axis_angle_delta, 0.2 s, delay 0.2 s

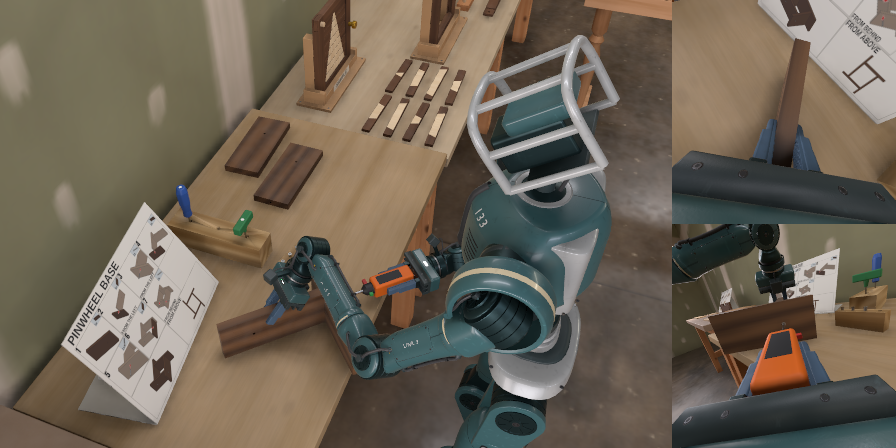R 340 -114 853, 72 69 0, 69 -72 3, 42. L 563 104 890, 41 39 -82, 70 -71 1, 22. Base. Camera 22 1015 2240, 26 -65 -71, -93 -36 -2

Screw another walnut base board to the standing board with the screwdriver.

right position: 1.1 1.0 0.1; rotation: 0.56 0.80 -0.23 1.9; gripper: 3.2
left position: -0.8 -0.9 -0.6; rotation: -0.82 0.08 -0.56 2.1; gripper: 0.0
base: 0.0 0.0 0.0
